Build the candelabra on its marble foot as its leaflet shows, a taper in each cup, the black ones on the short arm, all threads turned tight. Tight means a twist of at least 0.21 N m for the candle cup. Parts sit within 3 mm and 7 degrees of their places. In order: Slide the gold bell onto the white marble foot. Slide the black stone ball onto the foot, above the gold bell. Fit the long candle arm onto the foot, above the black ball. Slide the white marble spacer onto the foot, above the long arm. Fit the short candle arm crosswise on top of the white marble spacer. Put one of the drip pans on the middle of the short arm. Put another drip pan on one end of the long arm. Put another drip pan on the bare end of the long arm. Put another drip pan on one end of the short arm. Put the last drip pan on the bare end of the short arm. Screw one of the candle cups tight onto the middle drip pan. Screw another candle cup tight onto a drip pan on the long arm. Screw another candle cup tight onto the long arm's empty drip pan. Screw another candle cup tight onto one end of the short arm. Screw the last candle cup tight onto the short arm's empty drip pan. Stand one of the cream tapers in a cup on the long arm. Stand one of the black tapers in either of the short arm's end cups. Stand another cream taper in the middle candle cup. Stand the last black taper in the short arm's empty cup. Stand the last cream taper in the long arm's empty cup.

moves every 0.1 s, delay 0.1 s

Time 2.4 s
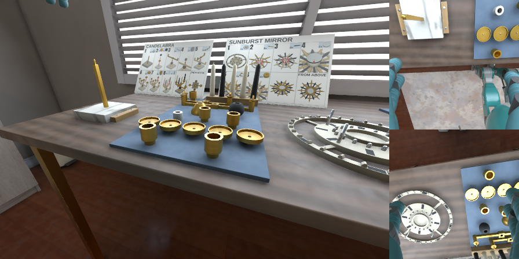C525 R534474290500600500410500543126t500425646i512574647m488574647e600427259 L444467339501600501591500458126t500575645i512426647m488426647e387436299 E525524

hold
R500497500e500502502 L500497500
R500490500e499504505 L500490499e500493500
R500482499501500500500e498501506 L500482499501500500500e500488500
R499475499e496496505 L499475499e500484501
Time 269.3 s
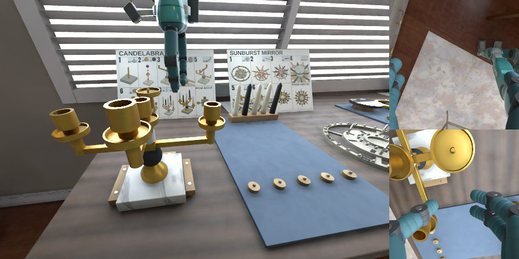C530 R494521328500600499498501600040t500471645i512528646m488528646e566467323 L388473181499600501583500556126t500575645i512426647m488426647e420435116 E466530

R520523534501481500500
R519523533500481500500e512505498
R519523534500481500500
R519523534501481500500
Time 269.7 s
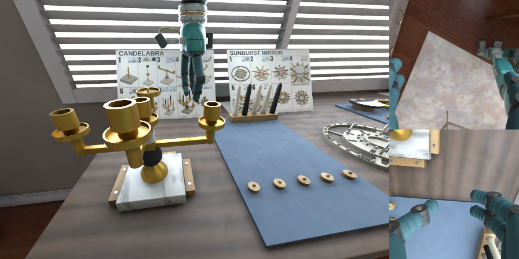C530 R503531342500600499470501595040t500471645i512528646m488528646e574470322 L388473181499600501583500556126t500575645i512426647m488426647e420435116 E466530

R520524533501482500500
R520523534500482500500
R520523534500481500500
R519523533501481500500
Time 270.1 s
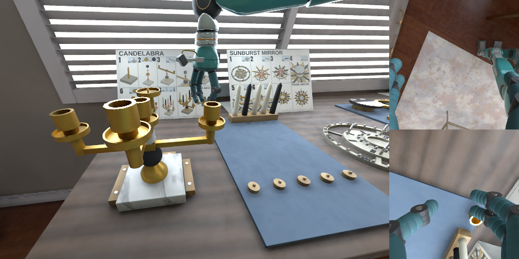C530 R512541357500600499445501584040t500471645i512528646m488528646e576474322 L388473181499600501583500556126t500575645i512426647m488426647e420435116 E466530

R519524533501481500500
R518522532501482501500
R518521530501483500500
R513515522501487500500
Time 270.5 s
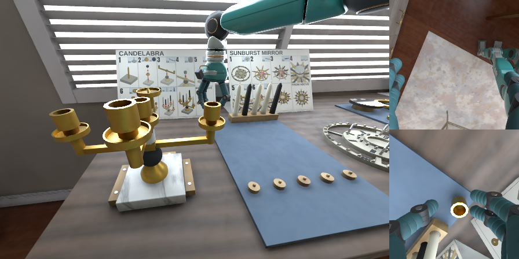C530 R520551371500600500425500566040t500471645i512528646m488528646e574479322 L388473181499600501583500556126t500575645i512426647m488426647e420435116 E466530

R508509514500492500500
R503504507
R501501502501499500500
R500500500
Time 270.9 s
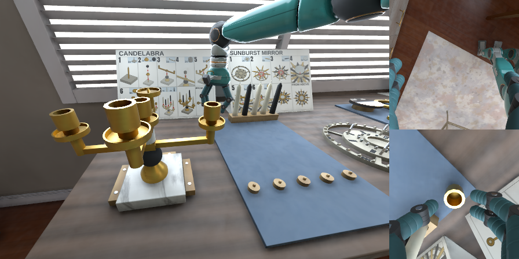C530 R523555376500600499418500557040t500471645i512528646m488528646e571482322 L388473181499600501583500556126t500575645i512426647m488426647e420435116 E466530

hold
R500502500
R501507500
R501514500
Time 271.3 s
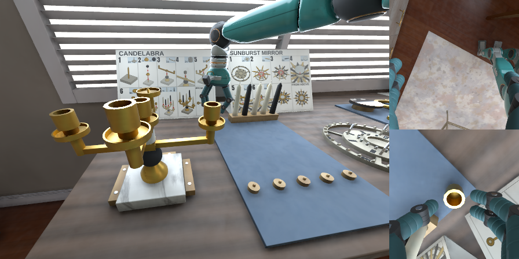C530 R523555376500600500418500557040t500471645i512528646m488528646e572482322 L388473181499600501583500556126t500575645i512426647m488426647e420435116 E466530

R501517499
R500516499e496505500
R500510500
hold
